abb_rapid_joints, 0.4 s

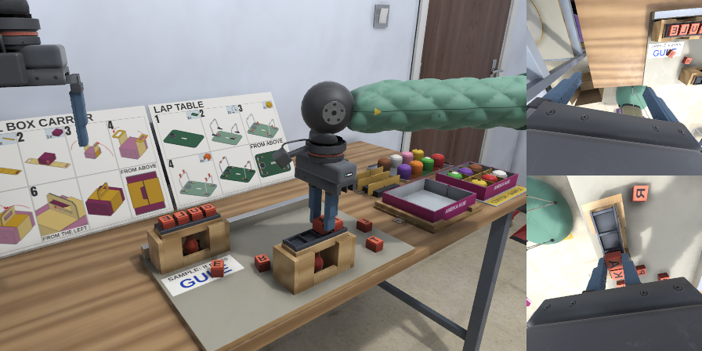R joints 69 28 -86 106 -109 90 -30, 688 17 902, 0 0 -100, 96 29 0, 27. L joints 61 70 -54 113 84 -101 40, 682 456 1096, 0 0 -100, 0 -100 0, 110. Torso joints 753. Camera 122 310 1227, 89 -28 -35, -30 -95 -1
T_ROB_R: MoveAbsJ [69.4,28.1,-85.6,106.0,-109.3,89.7,-29.9], vmax, fine, tool0;
T_ROB_R: g_MoveTo 26.7;
T_ROB_L: MoveAbsJ [61.1,69.5,-54.3,113.1,83.9,-101.2,39.9], vmax, fine, tool0;
T_ROB_L: g_MoveTo 110.0;
Set_torso [752.7];

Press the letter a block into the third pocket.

T_ROB_R: MoveAbsJ [68.4,27.9,-86.3,105.2,-110.5,88.6,-30.3], vmax, fine, tool0;
T_ROB_R: g_MoveTo 0.4;
T_ROB_L: MoveAbsJ [61.1,69.5,-54.3,113.0,83.9,-101.2,39.8], vmax, fine, tool0;
